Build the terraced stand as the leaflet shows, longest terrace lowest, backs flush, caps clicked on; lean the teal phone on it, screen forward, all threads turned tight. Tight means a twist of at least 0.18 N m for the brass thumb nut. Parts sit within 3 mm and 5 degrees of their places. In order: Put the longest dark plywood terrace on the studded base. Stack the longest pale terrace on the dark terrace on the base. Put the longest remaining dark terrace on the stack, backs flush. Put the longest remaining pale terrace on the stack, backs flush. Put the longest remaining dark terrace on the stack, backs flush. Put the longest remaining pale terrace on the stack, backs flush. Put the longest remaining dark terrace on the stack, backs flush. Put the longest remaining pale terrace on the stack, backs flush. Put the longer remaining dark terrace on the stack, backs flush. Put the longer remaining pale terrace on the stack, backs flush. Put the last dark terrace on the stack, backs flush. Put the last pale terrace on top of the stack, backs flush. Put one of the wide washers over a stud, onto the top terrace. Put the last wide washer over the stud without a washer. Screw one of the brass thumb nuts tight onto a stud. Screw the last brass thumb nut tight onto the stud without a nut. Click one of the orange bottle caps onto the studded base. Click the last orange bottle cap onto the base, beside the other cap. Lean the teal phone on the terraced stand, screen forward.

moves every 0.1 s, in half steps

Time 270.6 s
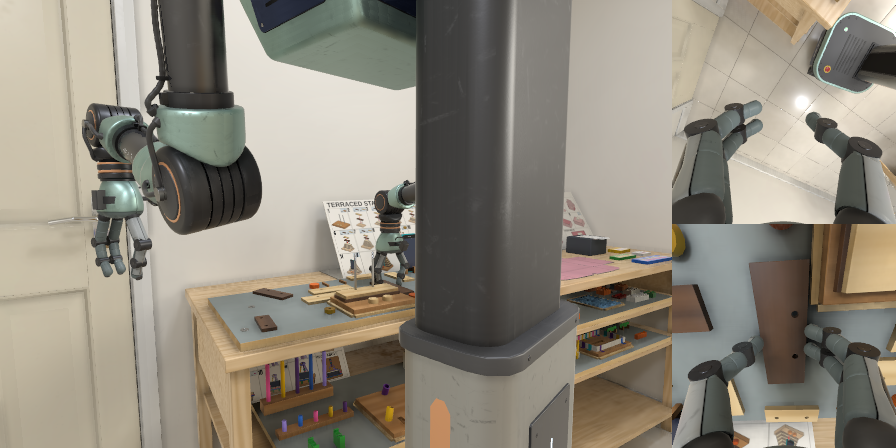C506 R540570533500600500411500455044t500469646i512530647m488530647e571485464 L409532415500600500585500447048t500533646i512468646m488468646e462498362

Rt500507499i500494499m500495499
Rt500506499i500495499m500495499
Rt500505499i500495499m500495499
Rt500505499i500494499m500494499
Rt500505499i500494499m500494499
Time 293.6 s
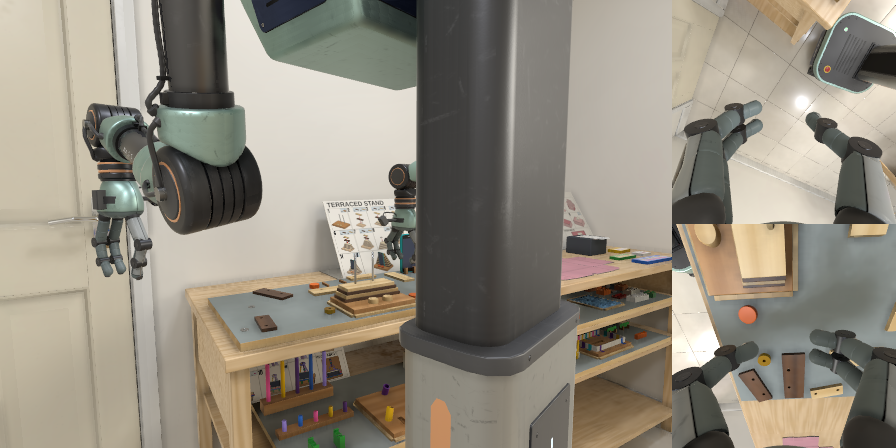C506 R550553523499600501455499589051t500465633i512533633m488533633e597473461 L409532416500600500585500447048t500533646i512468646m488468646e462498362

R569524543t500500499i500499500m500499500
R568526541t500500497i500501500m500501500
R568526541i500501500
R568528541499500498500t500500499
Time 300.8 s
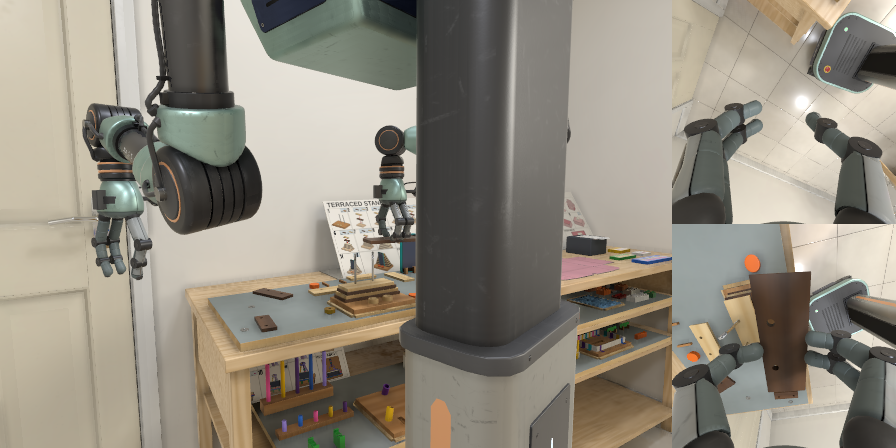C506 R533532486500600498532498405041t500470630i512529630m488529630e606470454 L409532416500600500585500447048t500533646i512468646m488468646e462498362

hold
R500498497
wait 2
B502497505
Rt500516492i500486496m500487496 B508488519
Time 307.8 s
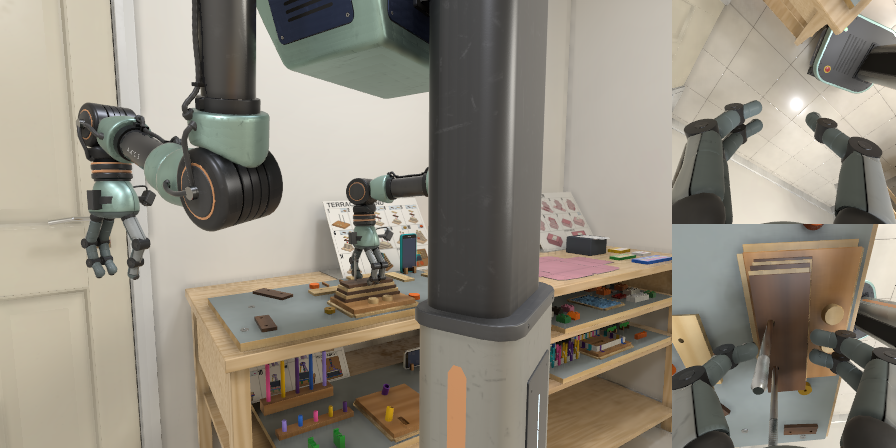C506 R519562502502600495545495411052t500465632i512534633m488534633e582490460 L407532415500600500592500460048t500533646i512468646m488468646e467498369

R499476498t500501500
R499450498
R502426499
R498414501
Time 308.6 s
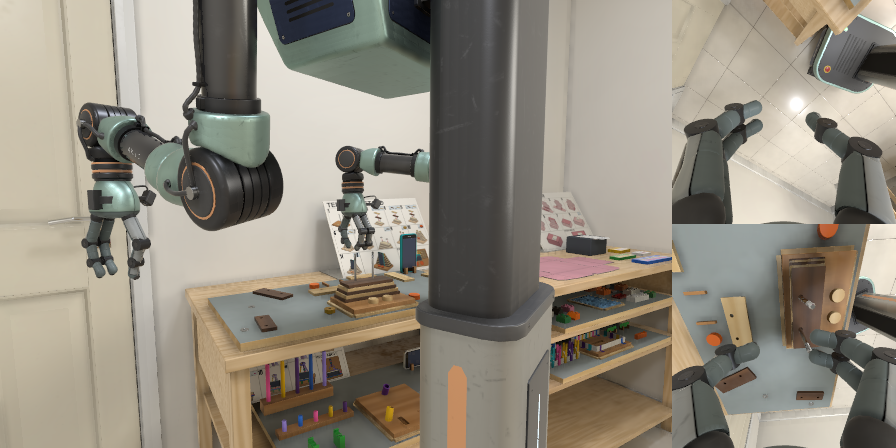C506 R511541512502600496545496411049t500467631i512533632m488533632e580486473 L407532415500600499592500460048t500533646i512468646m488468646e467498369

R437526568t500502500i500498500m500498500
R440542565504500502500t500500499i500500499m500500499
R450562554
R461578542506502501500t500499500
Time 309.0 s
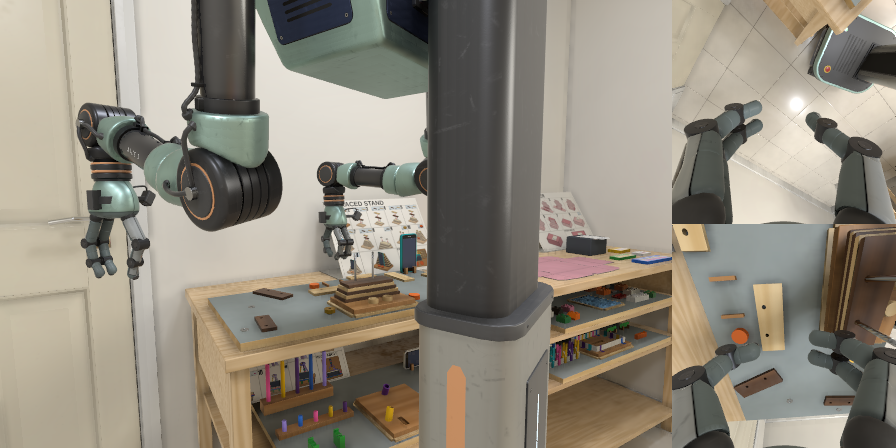C506 R498552525501600497544497410048t500467630i512532631m488532631e560492474 L407532415500600500592500460048t500533646i512468646m488468646e467498369

R475584528506502501500
R490578514506502501500
R498564504
R500544500504500502500
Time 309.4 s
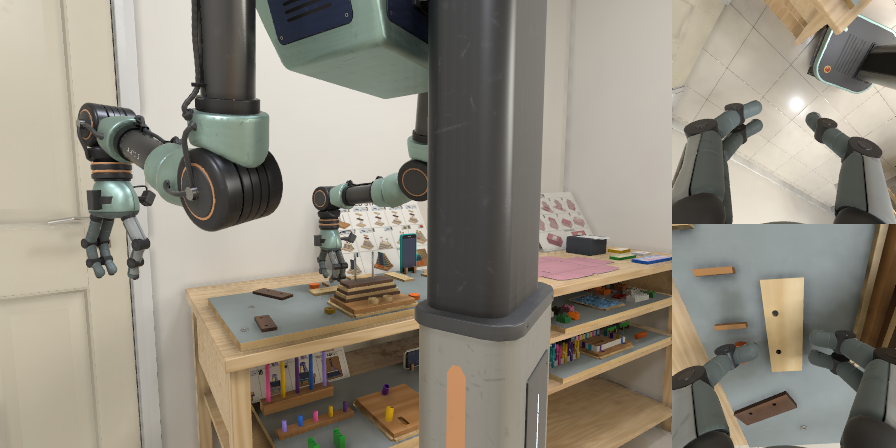C506 R496567528500600499543499410049t500466630i512532631m488532631e550494473 L407532415500600500592500460048t500533646i512468646m488468646e467498369

R501520497
hold
hold
hold
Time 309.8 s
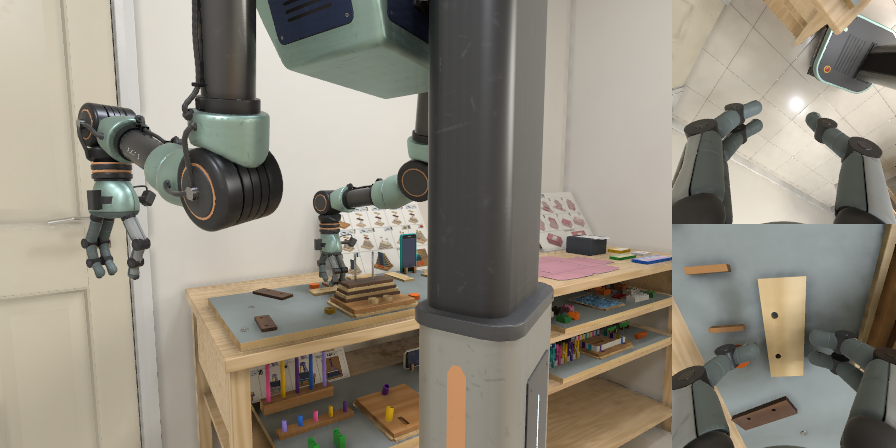C506 R496569528500600500543500410049t500466630i512532631m488532631e550494472 L407532415500600500592500460048t500533646i512468646m488468646e467498369

R503508498502500499500
R504516499
R503518498
R501516497
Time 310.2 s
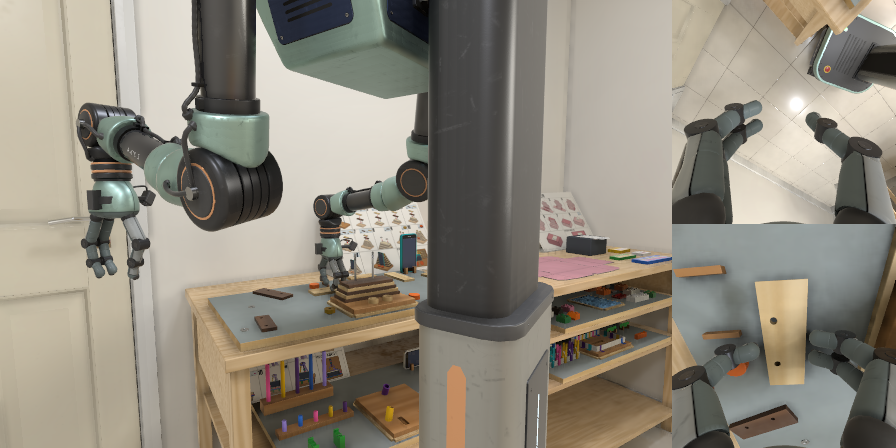C506 R496573528500600500543500410049t500466630i512532631m488532631e549494472 L407532415500600500592500460048t500533646i512468646m488468646e467498369

R501514497
R501508497
hold
hold
Rt500504499i500496499m500496499
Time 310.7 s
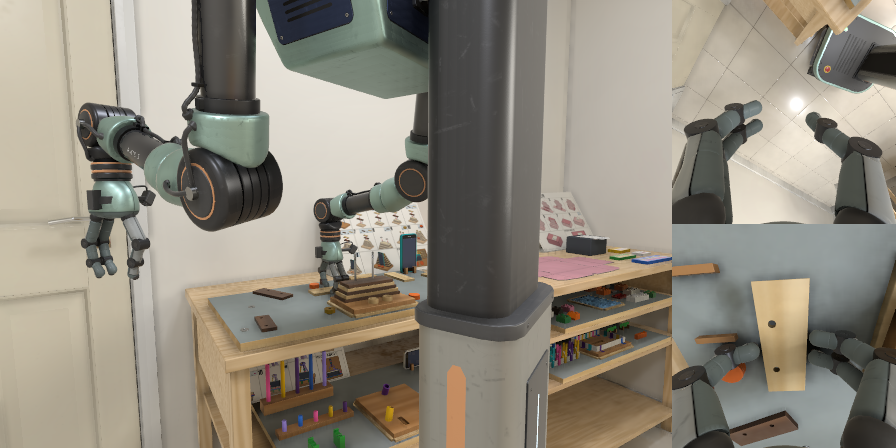C506 R496575528500600500543500410049t500466630i512532631m488532631e548494472 L407532415500600500592500460048t500533646i512468646m488468646e467498369

Ri500495499m500495499
hold
Rt500503500i500495500m500495500
Rt500505498i500498499m500498499
Rt500511496i500494498m500494498
Rt500513495i500492497m500492497
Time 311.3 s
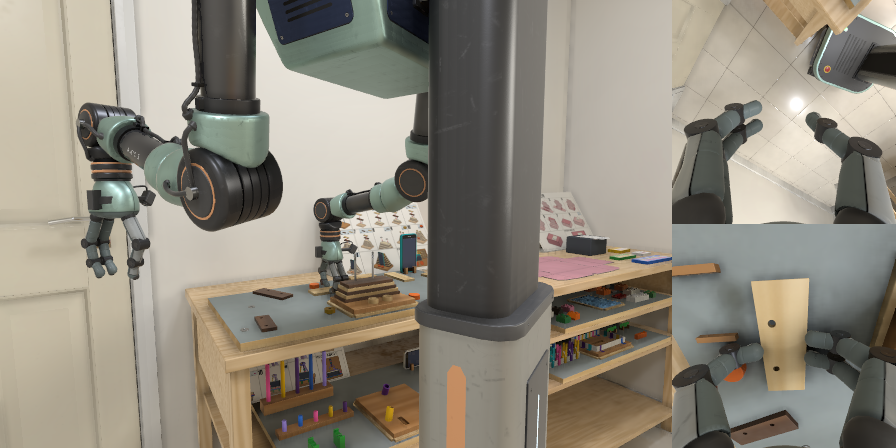C506 R496574528500600501543500410040t500471629i512528630m488528630e548494472 L407532415500600500592500460048t500533646i512468646m488468646e467498369

Rt500509497i500494498m500494498
Rt500509497
Rt500507497i500496499m500496499
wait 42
R502486496
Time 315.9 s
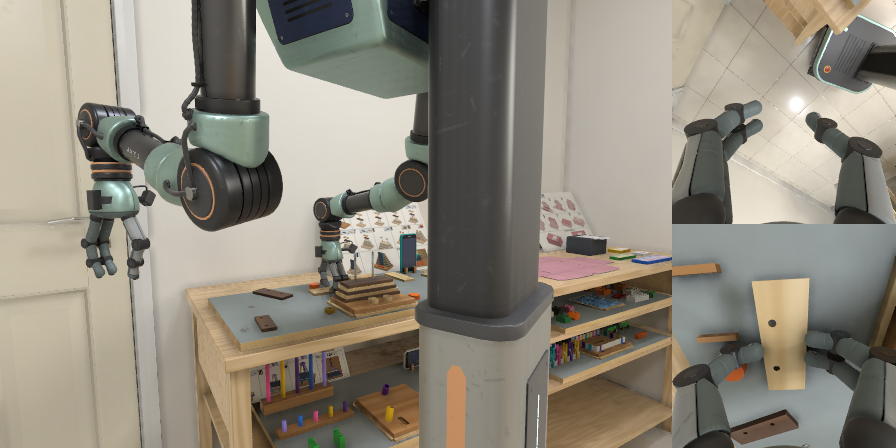C506 R496574528500600500543500410039t500472630i512528630m488528630e548494472 L407532415500600500592500460048t500533646i512468646m488468646e467498369

R504468495
R510444489t500508497i500495499m500495499
R517426479
R526414471t500509496i500493498m500493498
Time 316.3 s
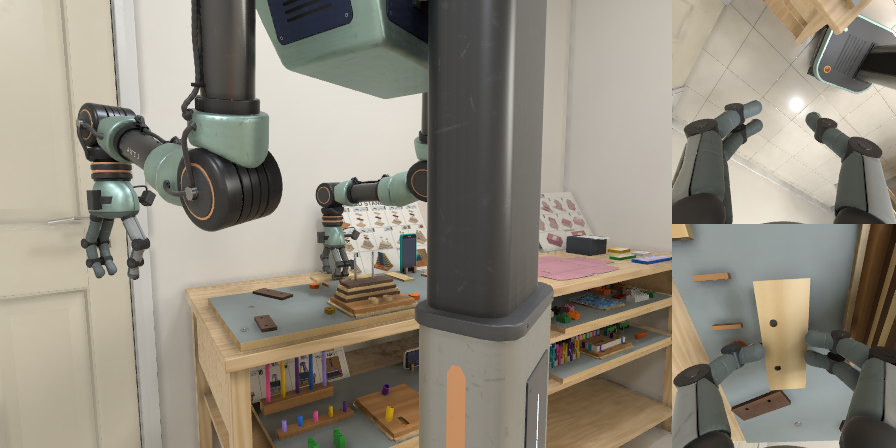C506 R499562525500600501543501410039t500472629i512529631m488529631e555494471 L407532415500600500592500460048t500533646i512468646m488468646e467498369

R531410463
R535410458500498500500
R538414456t500510496i500491497m500491497
R545424449
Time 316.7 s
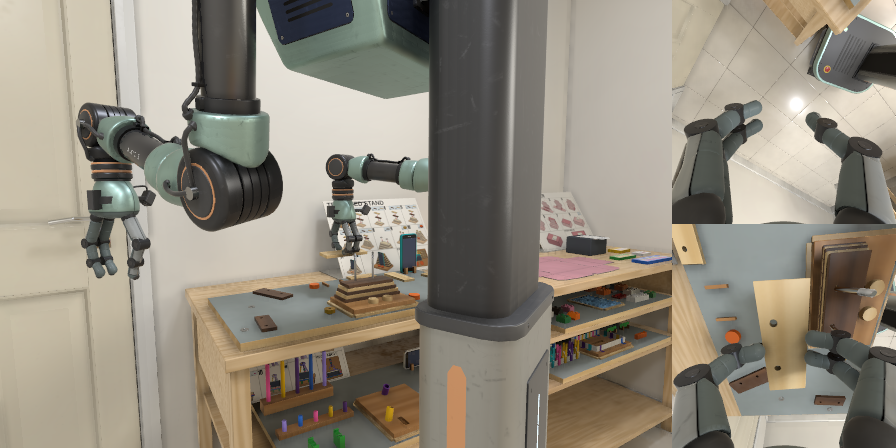C506 R506543517500600502544502410039t500472629i512528631m488528631e570491472 L407532415500600500592500460048t500533646i512468646m488468646e467498369

R553438439497498499500t500511495i500490497
R556466435
R553490439t500512494i500490496m500490496
R539508453
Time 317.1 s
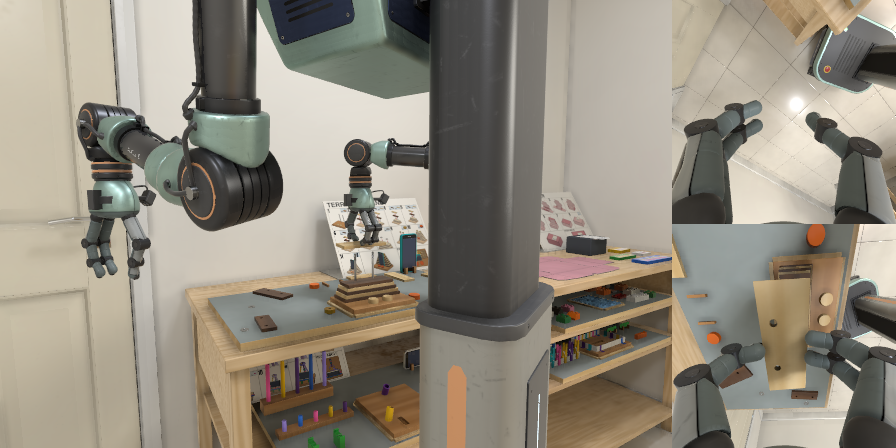C506 R517538504500600501545501411039t500472629i512528631m488528631e589481473 L407532415500600500592500460048t500533646i512468646m488468646e467498369

R522516471t500513494i500489496m500489496
R508512487
Rt500514493i500488495m500488495
hold
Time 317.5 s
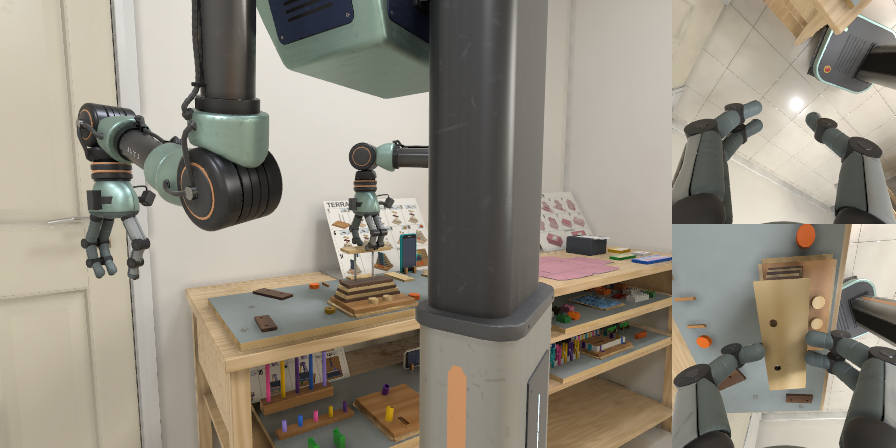C506 R519540502500600500545500411039t500472629i512528631m488528631e592479471 L407532415500600500592500460048t500533646i512468646m488468646e467498369

Rt500515493i500487495m500487495
R502500499
R500502500496498498500
R500506500492498495500
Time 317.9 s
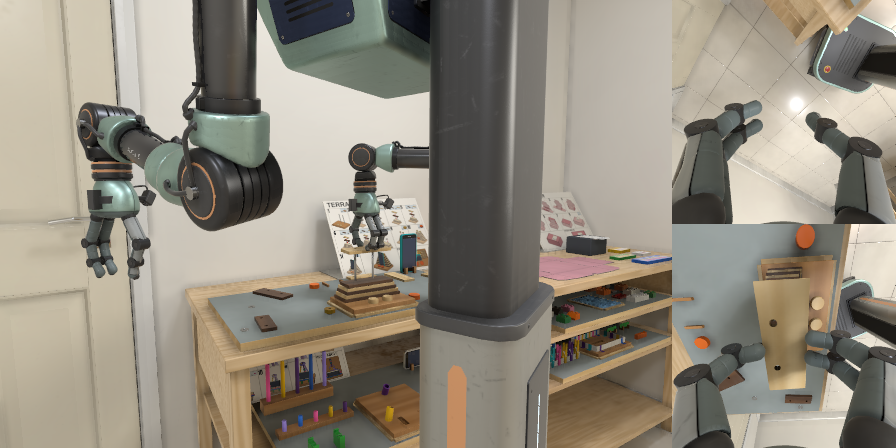C506 R519541502501600498545498411039t500472630i512528631m488528631e592480471 L407532415500600500592500460048t500533646i512468646m488468646e467498369

R500508500
R500508500
R501506497
R501506497
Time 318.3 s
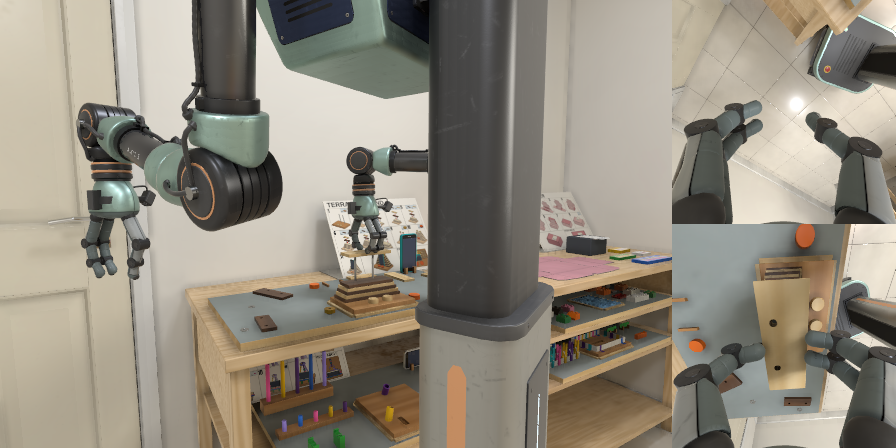C506 R519543502502600497546496411039t500472630i512528631m488528631e590481470 L407532415500600500592500460048t500533646i512468646m488468646e467498369

R501508497
R501508497
R501508497
R502508499
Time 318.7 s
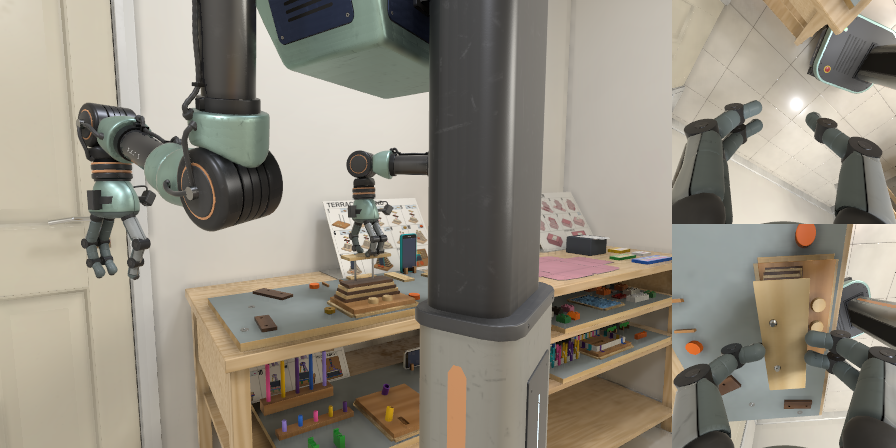C506 R519545502502600497545496411039t500472630i512528631m488528631e589483469 L407532415500600500592500460048t500533646i512468646m488468646e467498369

R502508499
R501508497
R501508497
R501506497
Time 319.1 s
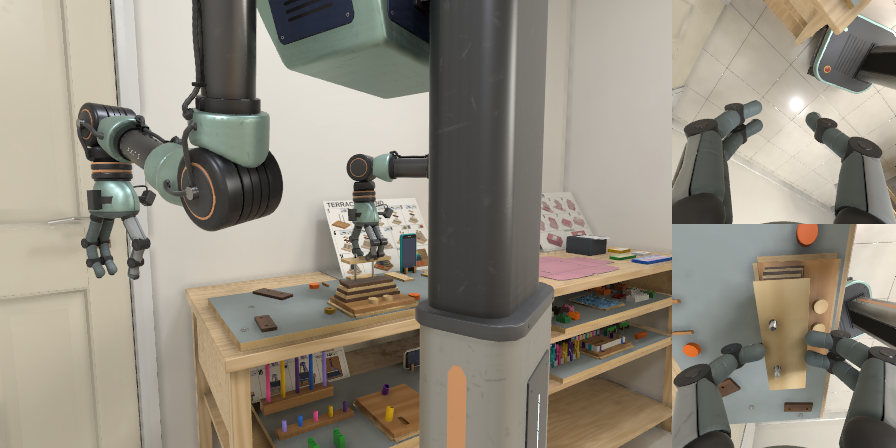C506 R519547502502600497545496411039t500472630i512528631m488528631e588484467 L407532415500600500592500460048t500533646i512468646m488468646e467498369

R499504498
hold
hold
hold
R501514497
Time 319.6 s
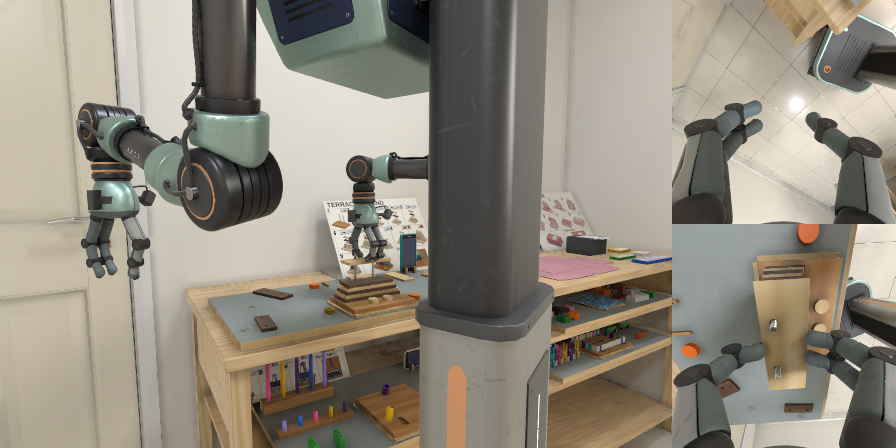C506 R519548502502600497545496411039t500472630i512528631m488528631e588484467 L407532415500600500592500460048t500533646i512468646m488468646e467498369

R501532497
R501544497
R501546497
R501538497
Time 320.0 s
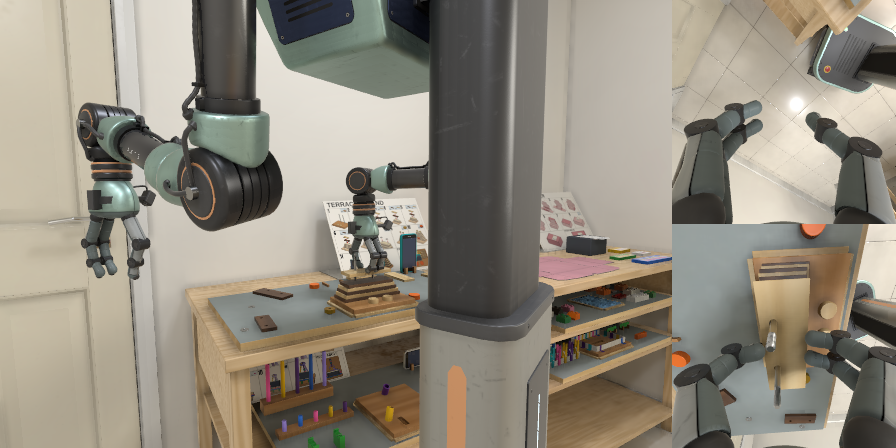C506 R519556502502600497546496411039t500472630i512528631m488528631e584488462 L407532415500600500592500460048t500533646i512468646m488468646e467498369

R501524497
R501510497502500499500
Rt500512495i500489496m500490496
Rt500504499i500496499m500496499
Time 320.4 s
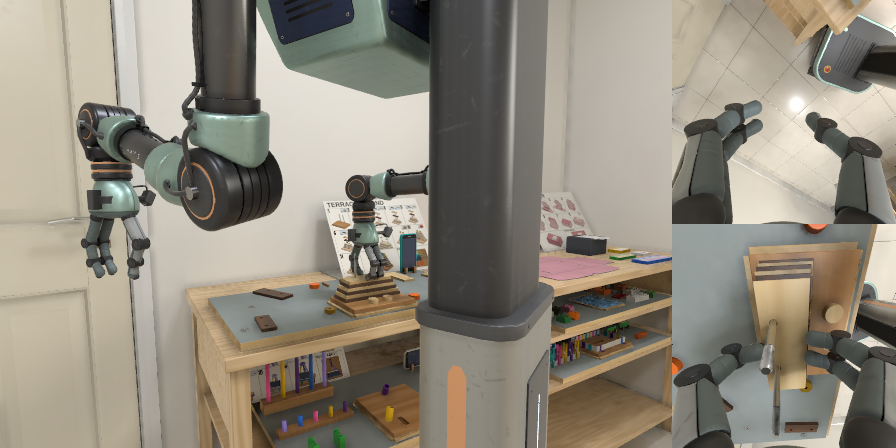C506 R519560502503600497546496411039t500472630i512528631m488528631e583489460 L407532415500600500592500460048t500533646i512468646m488468646e467498369

Rt500499500i500501500m500501500
Rt500498500i500502500m500502500
Rt500496500i500504500m500504500
Rt500496501i500505502m500504502
R502498499t500497500m500503502
Rt500498500i500501500m500501500
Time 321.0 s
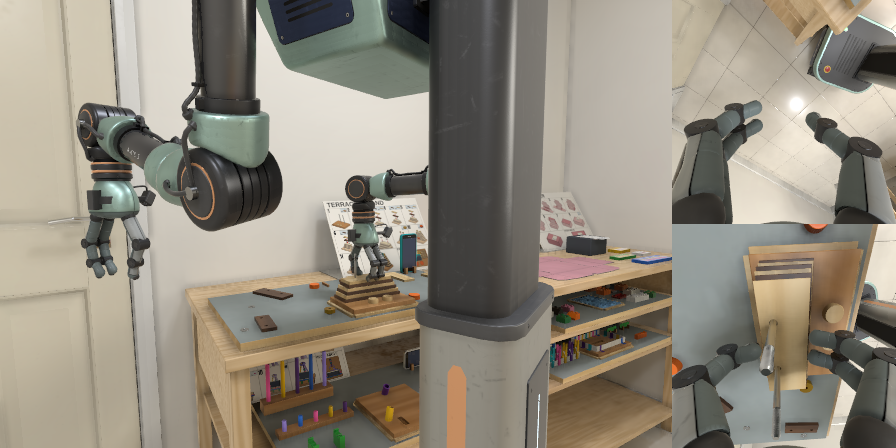C506 R519560502503600497545496411048t500468630i512533632m488533632e583489460 L407532415500600500592500460048t500533646i512468646m488468646e467498369

hold
hold
R501476497
R501450497
R502426499
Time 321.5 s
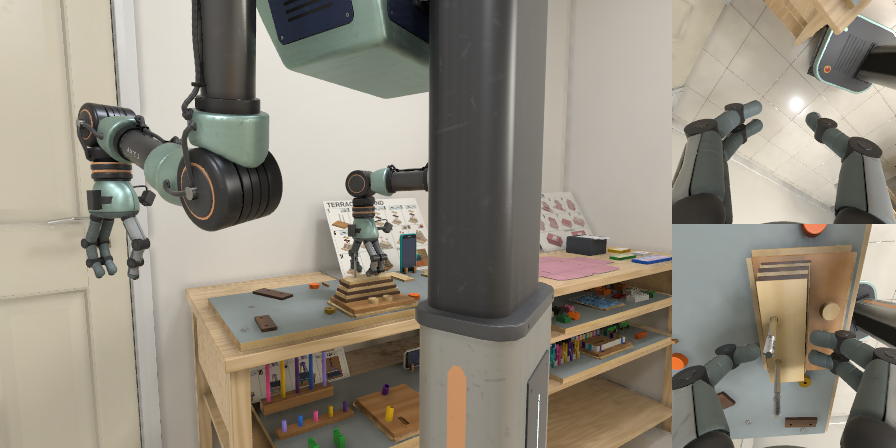C506 R519555502503600497545496411048t500467630i512533631m488532631e585488462 L407532415500600500592500460048t500533646i512468646m488468646e467498369

R494416499500502500500
R463440495500514500500t500502500i500498500m500498500
R429476494500526500500t500500501i500499500m500499500
R408508491500536500500t500502500i500498500m500498500
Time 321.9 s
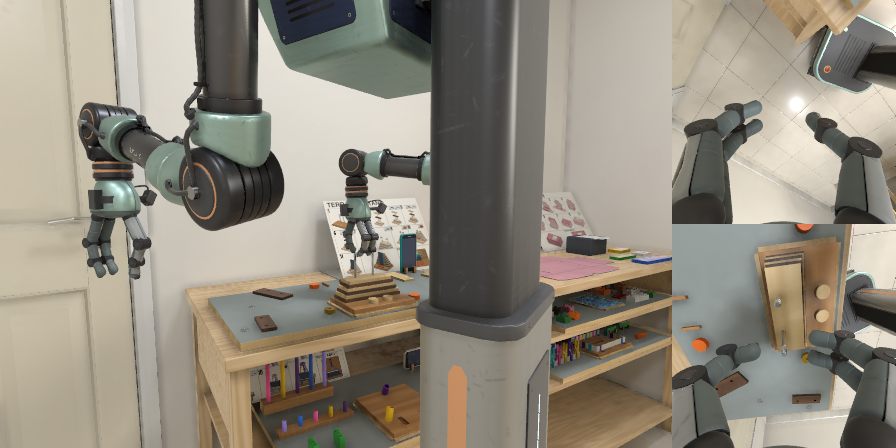C506 R512544502502600497537497407047t500468630i512532631m488531631e579490464 L407532415500600499592500460048t500533646i512468646m488468646e467498369

R399522492502540499500t500504499i500496499m500496499
R401528495502542499500t500507498i500494498m500495498
R404530503503542501500t500498500i500501500m500501500
R409532514503542501500i500503500
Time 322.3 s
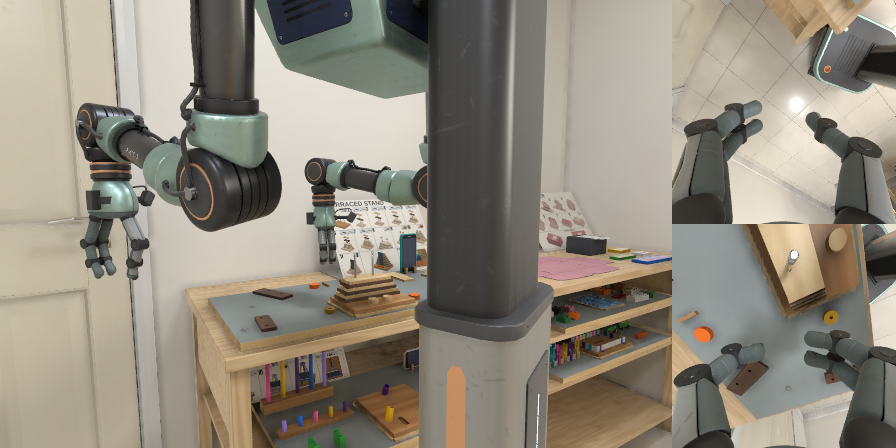C506 R491550502502600497507497400039t500472629i512528630m488528630e552499455 L407532415500600500592500460048t500533646i512468646m488468646e467498369

R410532523503544501500
R412530534503544501500
R414530544504542502500m500501500
R421530551504542502500
